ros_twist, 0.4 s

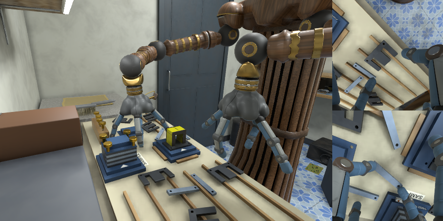R 733 20 54, -9 3 -100, 33 94 0, 75, tips 0 -47 179, 117 0 176, 0 48 179, -117 0 177. L 534 330 115, 0 0 -100, -100 -6 0, 88, tips 0 54 178, 146 0 158, 0 -54 179, -146 0 158. Camera 951 688 391, -42 -85 -31, -90 44 2

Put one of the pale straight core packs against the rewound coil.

right_twist: {linear: {x: -0.046, y: 0.011, z: 0.168}, angular: {x: 0.01, y: -0.03, z: 0.36}}
right_gripper: {position: 0.060}
right_thumb: {thumb_x: 0.000, thumb_y: 0.000, thumb_z: 0.000}
right_index: {index_x: 0.000, index_y: 0.000, index_z: 0.000}
right_middle: {middle_x: 0.000, middle_y: 0.000, middle_z: 0.000}
right_ring: {ring_x: 0.000, ring_y: 0.000, ring_z: 0.000}
left_twist: {linear: {x: 0.000, y: 0.000, z: 0.000}, angular: {x: 0.00, y: 0.00, z: 0.00}}
left_gripper: {position: 0.088}
left_thumb: {thumb_x: 0.000, thumb_y: 0.000, thumb_z: 0.000}
left_index: {index_x: 0.000, index_y: 0.000, index_z: 0.000}
left_middle: {middle_x: 0.000, middle_y: 0.000, middle_z: 0.000}
left_ring: {ring_x: 0.000, ring_y: 0.000, ring_z: 0.000}
